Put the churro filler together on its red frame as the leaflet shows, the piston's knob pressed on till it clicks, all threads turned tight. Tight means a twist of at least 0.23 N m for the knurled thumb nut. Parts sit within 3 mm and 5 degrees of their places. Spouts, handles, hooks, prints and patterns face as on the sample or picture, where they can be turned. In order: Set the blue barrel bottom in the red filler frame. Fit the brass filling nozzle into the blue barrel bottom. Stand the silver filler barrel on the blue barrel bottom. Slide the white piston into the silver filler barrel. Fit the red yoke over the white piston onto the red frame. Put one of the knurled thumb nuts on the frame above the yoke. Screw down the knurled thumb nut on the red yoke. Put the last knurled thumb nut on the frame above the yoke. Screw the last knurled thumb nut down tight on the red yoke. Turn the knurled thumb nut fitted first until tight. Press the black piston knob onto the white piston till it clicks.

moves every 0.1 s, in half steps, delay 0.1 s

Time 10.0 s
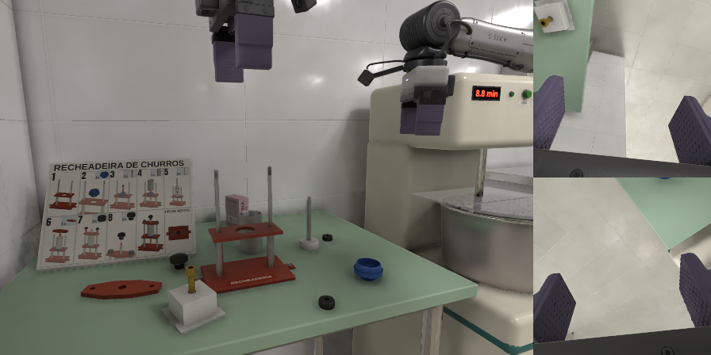C509 R571500389497600501518499598094e653466395 L493480343501600501536501407094e449432273

hold
B504500500
B516500500
B532500500
B546500499
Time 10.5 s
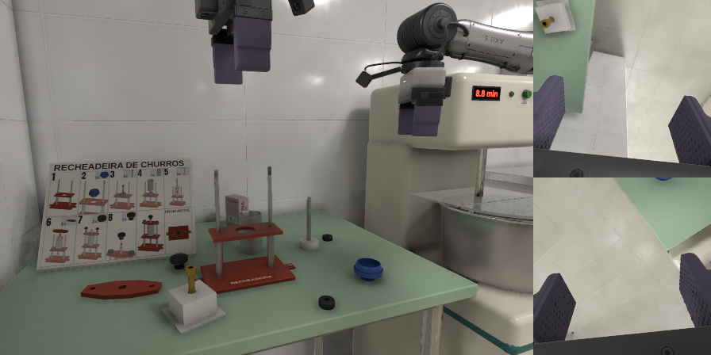C509 R570500392497600501518500598094e653466397 L492481346501600501536500407094e448432276

B555500499
B559500499
B559500500
B553500500
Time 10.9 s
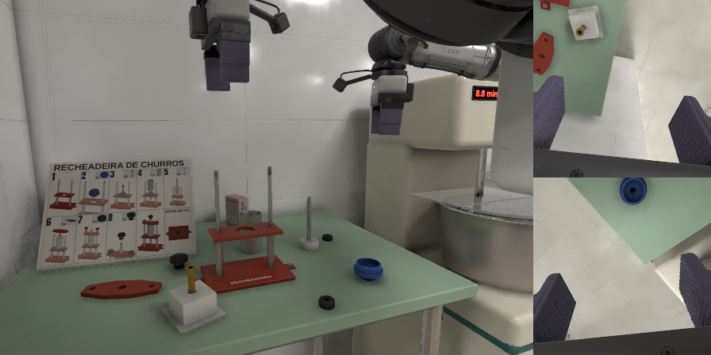C509 R563500415497600501518499598094e646466417 L485480369501600501536501407094e441432296

B542500500
B527500499
hold
hold
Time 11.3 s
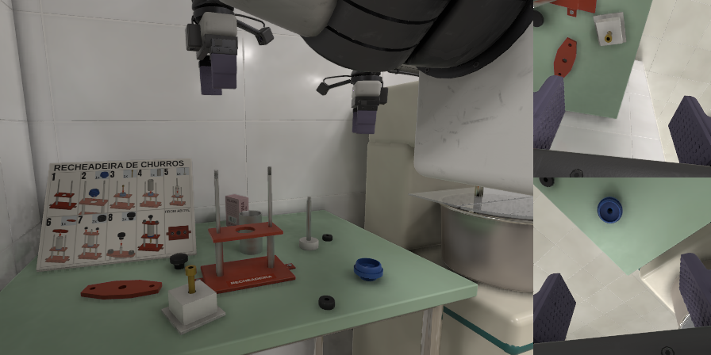C509 R558500431497600501518499598094e640466435 L479480385501600501536501407094e435432314

hold
hold
hold
hold
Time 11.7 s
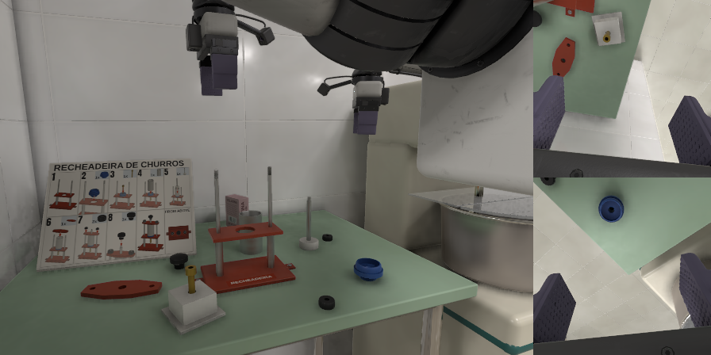C509 R558500429497600501518499598094e640466435 L480480383501600501536501407094e435432314

hold
R494496501500502504500 L498502505500496496500
R486492504501506513500 L492502512502492490500
R476486506504512524500 L486504524507484482500
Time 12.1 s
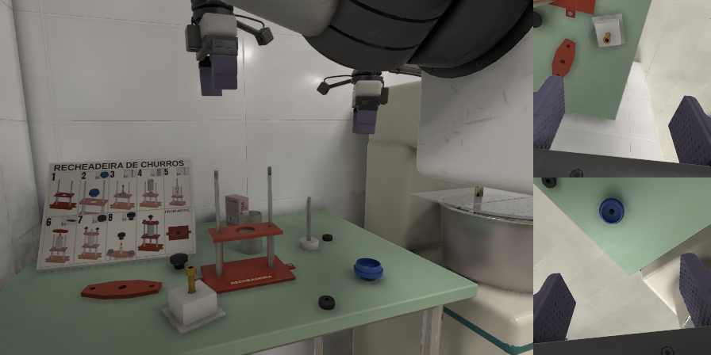C509 R557499430495600501519500598094e640466435 L479481384503600501537500407094e435433314

R466478508508518534500 L480508535514478472500
R457472510511522541500 L475510544518472466500
R451468513514526546500 L472510550521468464500
R450466515516526547500 L471508552526466465500
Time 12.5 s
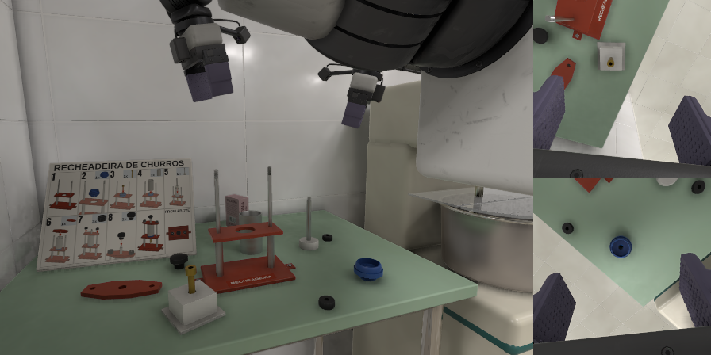C509 R550495432471595510532500595094e643468435 L475482392522597513553500415094e433439311

R452466515520526546500 L469508553529466466500
R452466515522526545500 L467508554529466467500
R454464514524526544500 L467508554530468469500e491534480
R458466514524522540500 L467508554534468472500e494528481
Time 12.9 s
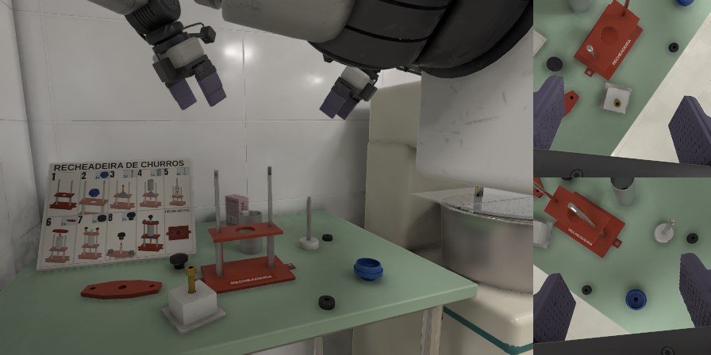C509 R540488435446578531550500587094e643471435 L469484403538584539572500430094e430448307

R464470513523520533500 L467506554536466473500
R474478509517514523500 L467506549534470478500
R485486505511510515500 L471504543530474483500
R493494503 L480502533523480488500
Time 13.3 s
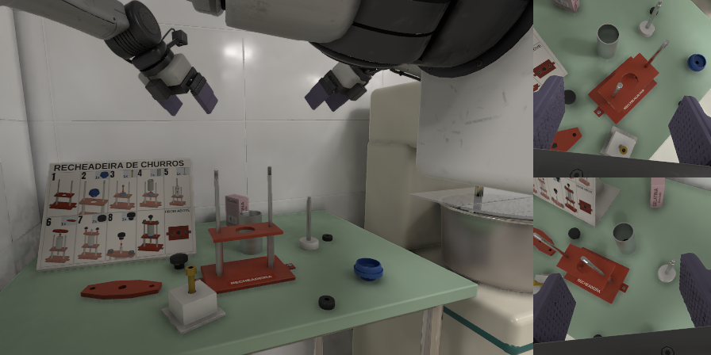C509 R533482437436560549561500579094e640474435 L462485414540564565585500448094e428454303

L488500518516488491500
R501500502 L494500507507494497500
hold
hold
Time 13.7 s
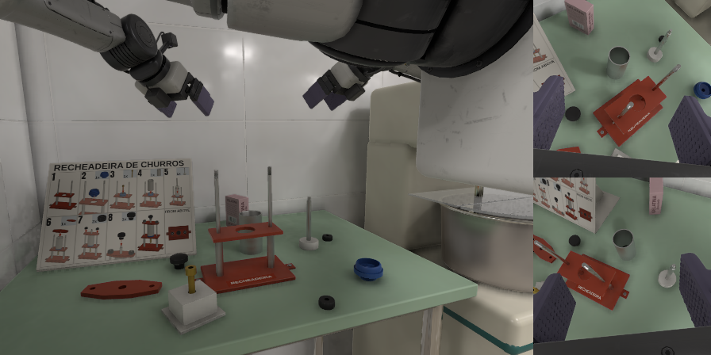C509 R532481438436558551562500579094e639474435 L459485417537556574589500455094e428456303

hold
R504512498500504500500
R507526497499510498500
R516552493497518497500 L500500500
R523574488497526497500e492536497
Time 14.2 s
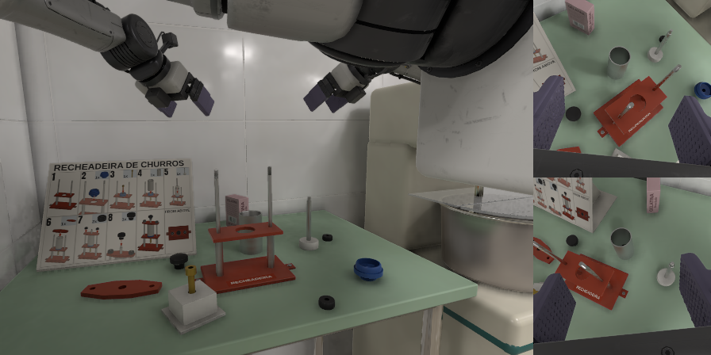C509 R533484437438558552564500577094e639476435 L459485418537556574589500455094e428456303

R528592485496532495500e489544496
R532600484496534495500
R533604485494536496500
R534606483494538496500
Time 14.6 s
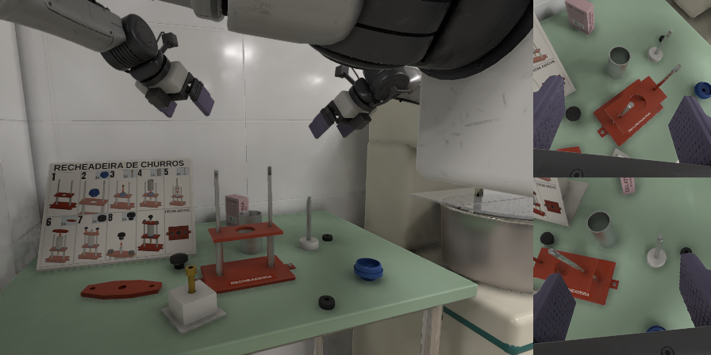C509 R539502435452561563579500561094e637485434 L459485418537556574589500455094e428456303

R534604483494538496500e485560485
R533604481494536496500e483530492
R534604483494538496500e478504499
R534604483492538497500e472496501
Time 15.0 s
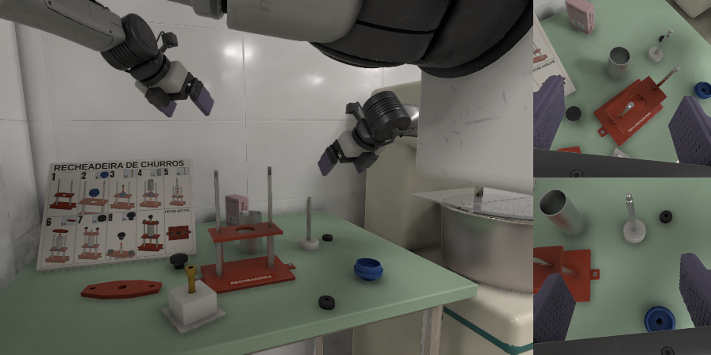C509 R546524431471565570592500538094e634497431 L459485417537556574589500455094e428456303

R533602481493536499500e468494501
R535604480493536499500e462498499
R535604480493538499500e459504496
R533600481491538500500e458508494
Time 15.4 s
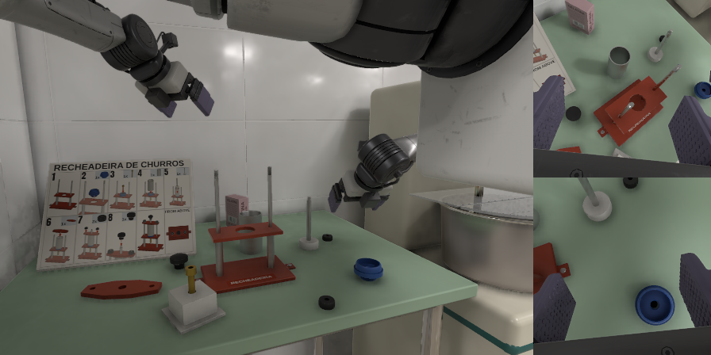C509 R553546427491569572599500512094e628496431 L459486418537556574589500455094e428456303

R531594480491534500500e462512493
R528582483494530501500e473526488
R520560487496522500500e488530488
R511538491497514499500
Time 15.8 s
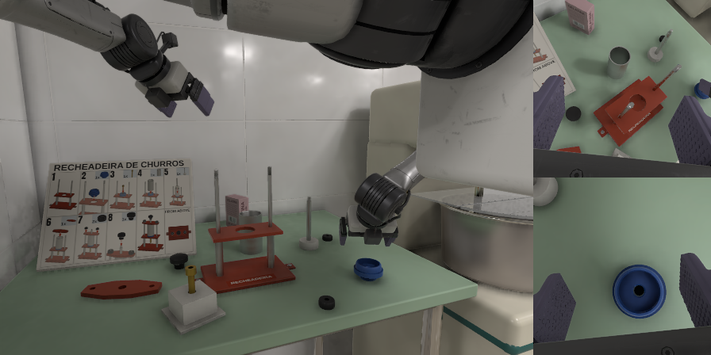C509 R560565424509572569599500487094e620499430 L459485418537556574589500455094e428456303

R505518496
R502506499
hold
hold
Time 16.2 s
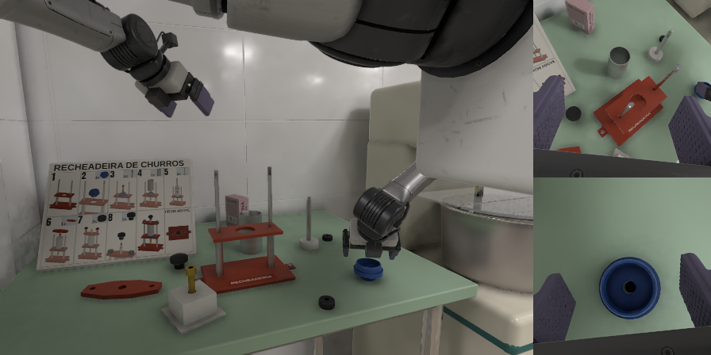C509 R561571422513573567598500481094e619503428 L459485418537556574589500455094e428456303

R501508502
R501520502498500501487
R504534505
R504540509
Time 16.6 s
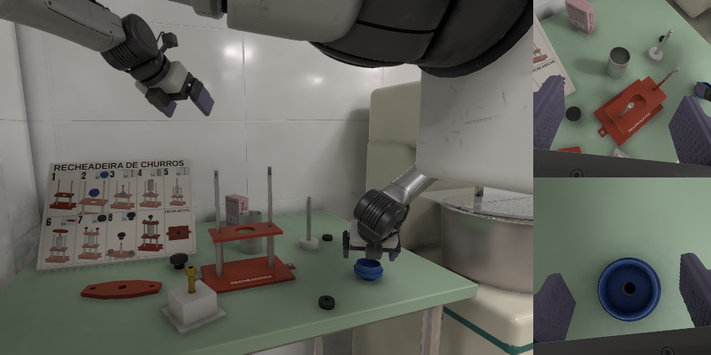C509 R561572423513573567598500481094e620504428 L459485418537556574589500455094e428456303

R503532507
R500518504
R501508502
hold
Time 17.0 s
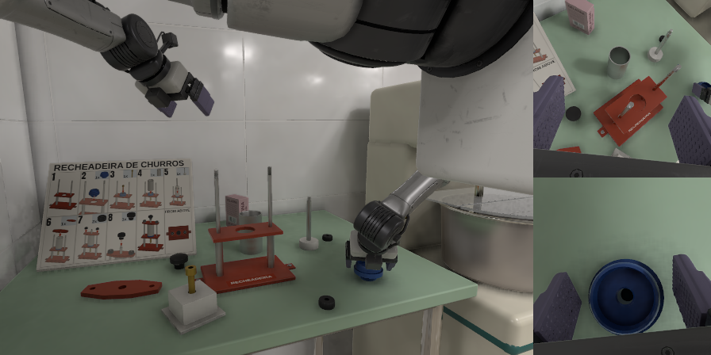C509 R562579424513573567598500481081e620507427 L459485418537556574589500455094e428456303

hold
R500500500500500500478
hold
hold
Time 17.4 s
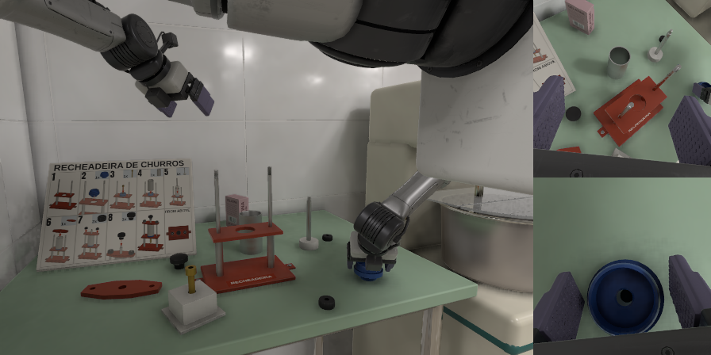C509 R562579424513573567598500481072e620507427 L459485418537556574589500455094e428456303

hold
hold
hold
R500488500
R498476501
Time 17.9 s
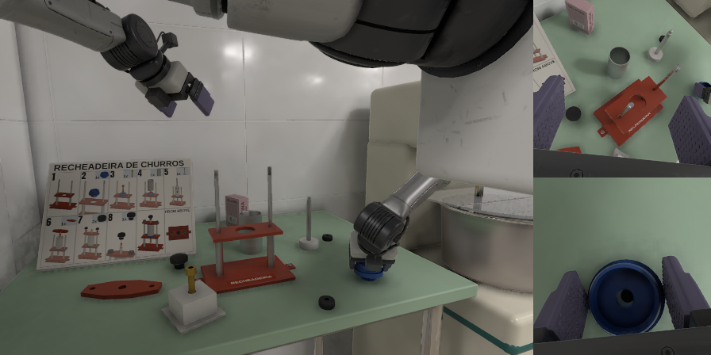C509 R562579424513573567598500481067e620507427 L459485418537556574589500455094e428456303

R489458500500496500500
R477444497500492500500e486464513
R453440492500484500500e470458511
R430446489500476500500e454462505
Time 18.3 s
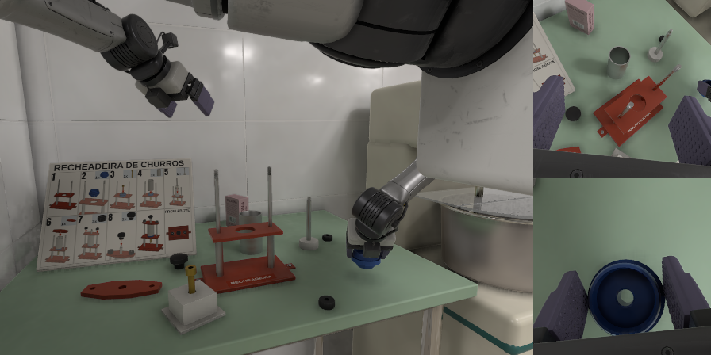C509 R559570424510573567599500485067e620503428 L459486418537556574589500455094e428456303

R412456484500470500500e442470497
R402464482500468500500e436472493
R396466482501466502500e437472491
R395466481501464502500e438472488
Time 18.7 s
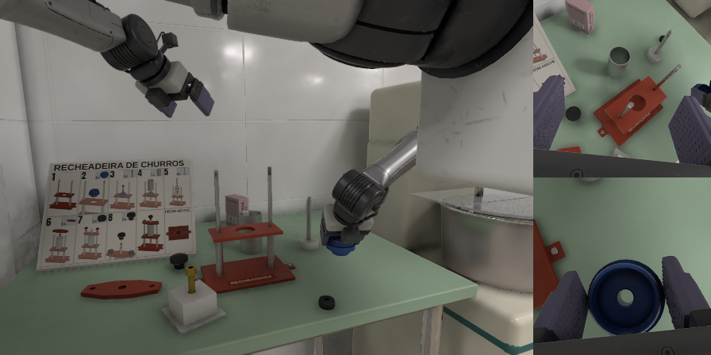C509 R540561420496573568600500507067e608496428 L459485418537556574589500455094e428456303

R398466482500464500500e442470486
R400466481500464500500e443470484
R397466480498464501500
R398468482498464501500
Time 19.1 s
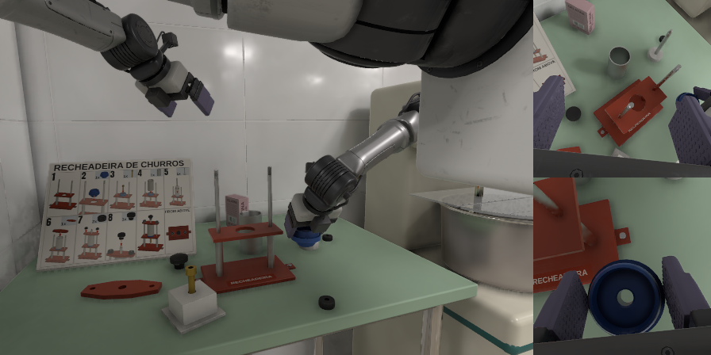C509 R519554417478573565595500532067e595490425 L459485418537556574589500455094e428456303

R401470489500468500500
R408472499501472502500
R416482522501478502500e463484481
R426492546500486500500
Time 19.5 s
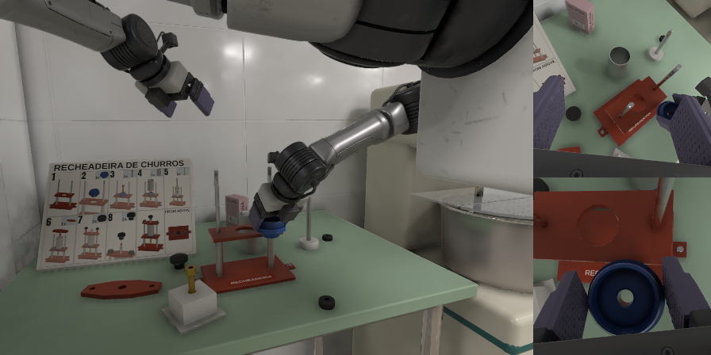C509 R498548415465573558585500552067e585486421 L459485417537556574589500455094e428456303

R440498562500494500500
R454502564
R470504550
R484504533
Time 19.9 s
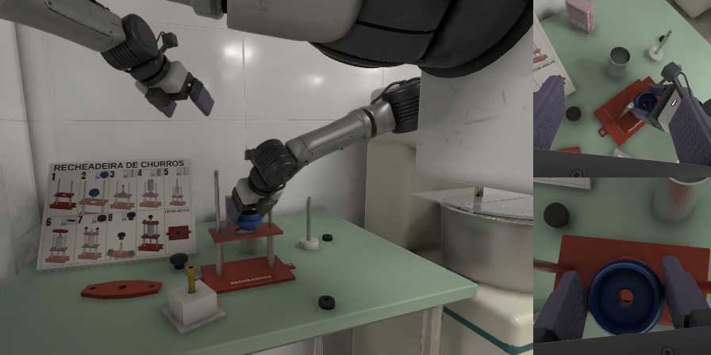C509 R486547427462573556583500556067e579485417 L459485418537556574589500455094e428456303

R494504516
R498502505
hold
hold
hold
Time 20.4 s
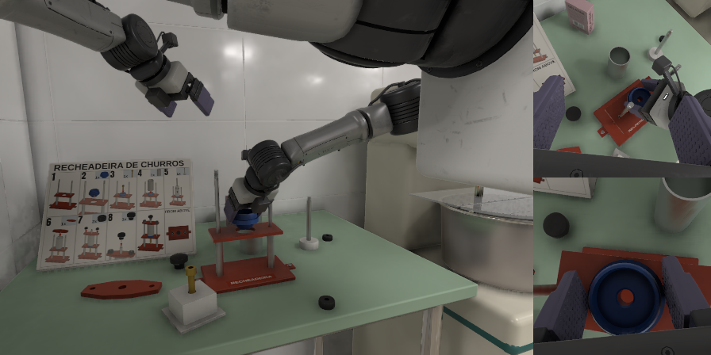C509 R484548430462573556583500556067e578486416 L459485418537556574589500455094e428456303

R500504500
R499508498
R500510496
R501512497
R500512500
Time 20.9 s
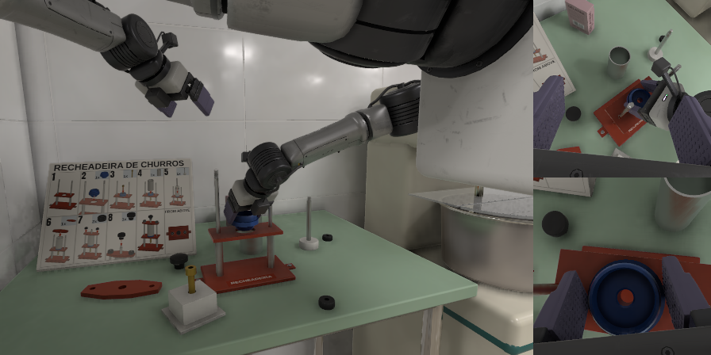C509 R484549429462573556583500556067e578487416 L459485418537556574589500455094e428456303

R499512503
R500510500
R500510500
R500512500
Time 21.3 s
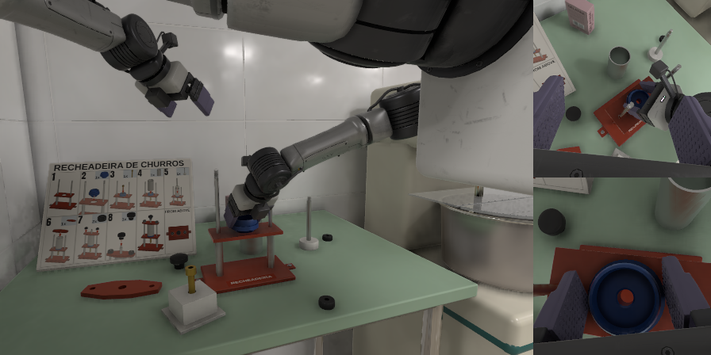C509 R484552430462573557583500556067e577489415 L459485418537556574589500455094e428456303

R500512500
hold
hold
R500500500
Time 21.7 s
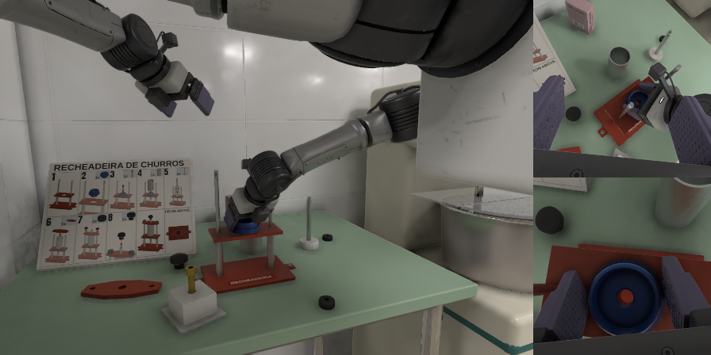C509 R484553430462573557583500556067e577490415 L459485418537556574589500455094e428456303

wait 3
R500500500500500500510
R500500500500500500506
L501500502
hold
hold
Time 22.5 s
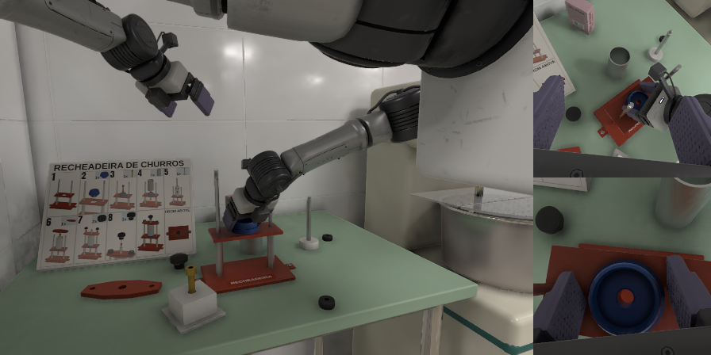C509 R484553430462573557583500556073e577490415 L459485418537556574589500455094e428456303

hold
R503496497
R507490490
R513478479
R520464461500498500500
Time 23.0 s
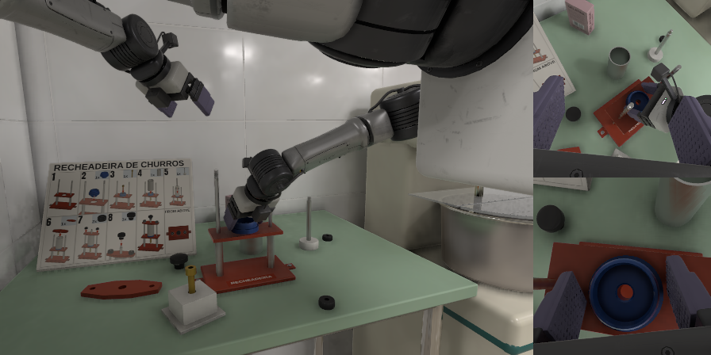C509 R485552428462573557583500556073e578489415 L459485418537556574589500455094e428456303

R517458444500490500480
R501468432500480500500
R475486424500468500500
R448506416501454502500e471500480 L499500498
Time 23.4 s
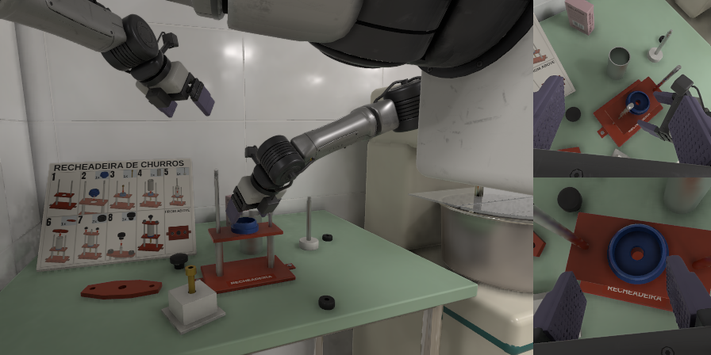C509 R487545416457573553577500564073e580485418 L459485418537556574589500455094e428456303

R432522414501446502500e463506470
R426530412501442502500e455512463
R427528414500442500500
R432526421500448500500
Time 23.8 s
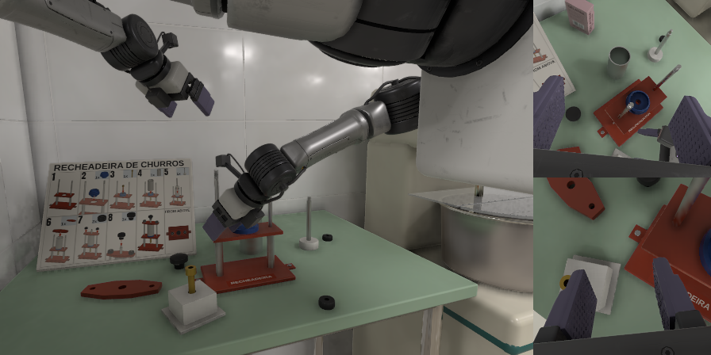C509 R473549398439572533547500588053e573486412 L459486418537556574589500455094e428456303

R444522433501456502500e473536464
R461516452501468502500e484536474
R480510474498482501500e494526485
R491504489498492501500e499516494
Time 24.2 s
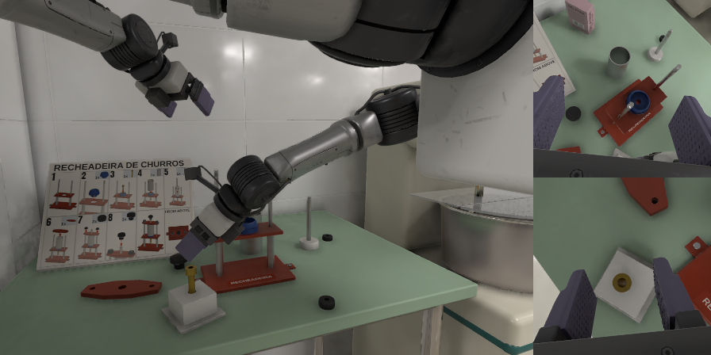C509 R463553386432572515521500598053e567491405 L459486418537556574589500455094e428456303

Re502506499
hold
hold
R498508501500500500481
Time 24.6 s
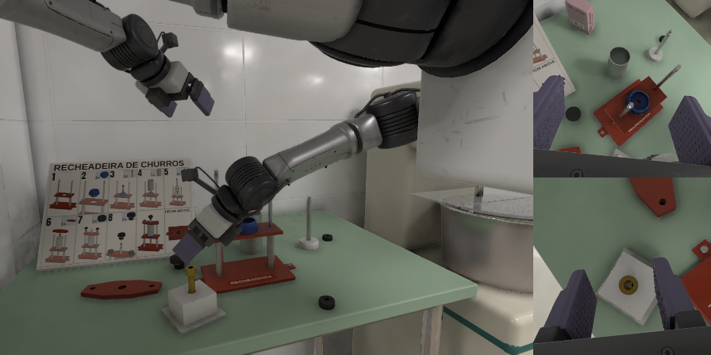C509 R462553385432572513519500598053e566493404 L459485418537556574589500455094e428456303

R495516502
R491526504e496526486
R489532505e501542482
R493528503e502542484
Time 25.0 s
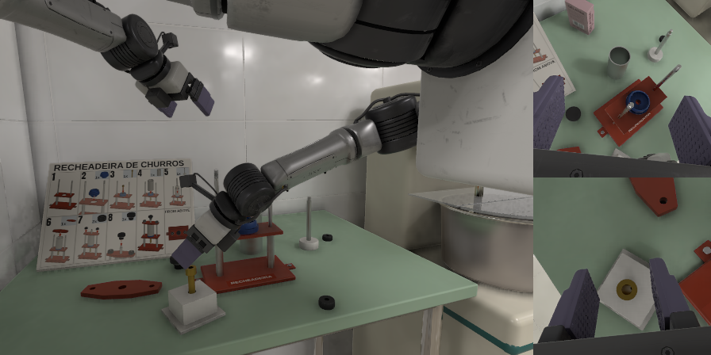C509 R461557386432572513519500598043e566495403 L459486418537556574589500455094e428456303

R496516502e504530489
R498506501
hold
hold
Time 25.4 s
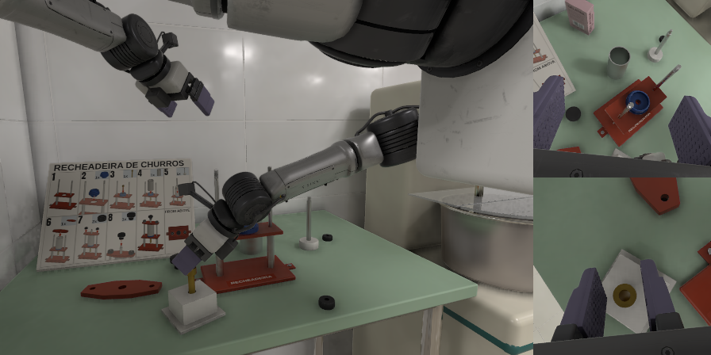C509 R460560386432572513519500598034e566502400 L459485418537556574589500455094e428456303

R500500500502500499481
hold
R500500500500500500500
hold
hold
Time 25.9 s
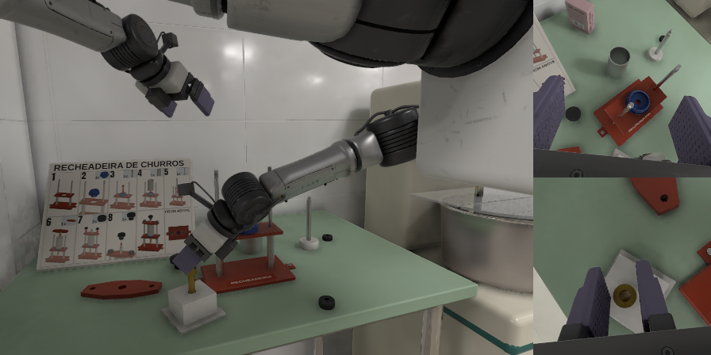C509 R460560386432572514519500598022e566502400 L459485418537556574589500455094e428456303

hold
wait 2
R500492500 L500510509500506500500
R500478500 L501522522500514500500
R501458502 L501540541500526500500
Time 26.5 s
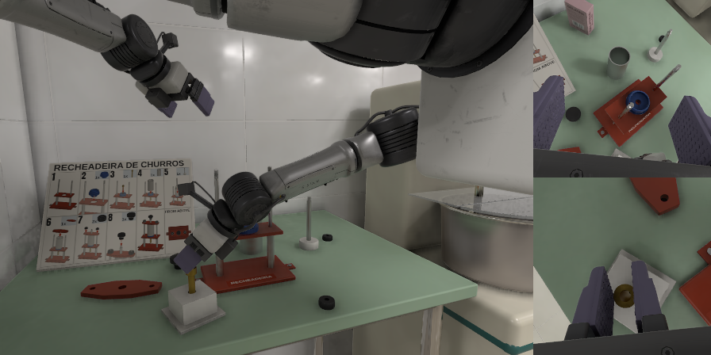C509 R460560386432572513519500598020e566501400 L459486418538556573589500454094e428456304

R501442502 L500556559500536500500
R501428502 L499570572500544500500
R502424505500502500500e503450523 L499576577500548500500
R510426522500508500500 L500574574502546499500e524570618
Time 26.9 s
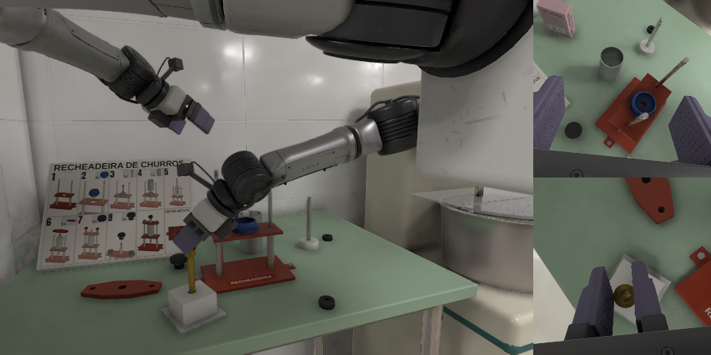C509 R460549386432572513519500598020e567495404 L459497429554556562575500434094e429460320

R520436541500516500500 L500566565502542499500e534578607
R534448563500528500500 L499552546500530500500e532564582
R547456582500536500500 L498532531500518500500e525544552
R552460593500540500500 L496514515
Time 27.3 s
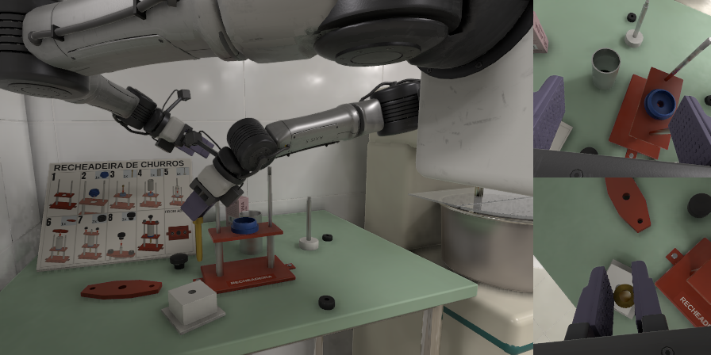C509 R464535394434572521530500595020e571487410 L460511443571556543552499415094e435474342

R553462597500542500500 L497506503501502502500
R553460597500544500500
R553464595500542500500 L500500500500500500500
R548476584500538500500 L500500500
